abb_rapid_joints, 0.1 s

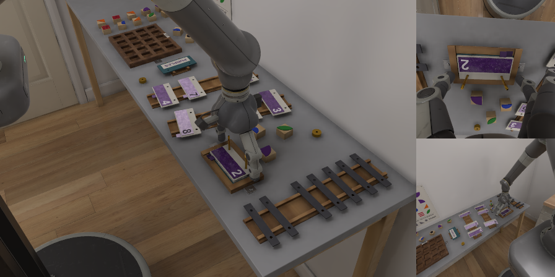R joints 41 55 29 100 -51 42 -97, 582 -176 40, 0 2 -100, -12 99 2, 135, tips 0 -80 176, 30 123 158, 0 78 179, -30 122 159. Torso joints 886. Camera 297 -844 723, 23 72 -66, 93 -36 -7
MoveAbsJ [41.4,54.9,28.8,100.1,-50.7,41.7,-97.2], vmax, fine, tool0;
g_MoveTo 134.6;
Set_thumb [0.0,-80.0,175.8];
Set_index [30.3,123.2,158.4];
Set_middle [0.0,77.9,178.6];
Set_ring [-30.3,122.3,159.2];
Set_torso [885.8];

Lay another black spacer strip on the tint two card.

MoveAbsJ [42.3,52.6,30.0,100.8,-49.8,43.6,-98.6], vmax, fine, tool0;
g_MoveTo 135.4;
Set_thumb [0.0,-80.1,175.5];
Set_index [30.3,124.6,157.6];
Set_middle [0.0,78.5,178.4];
Set_ring [-30.3,125.7,155.7];
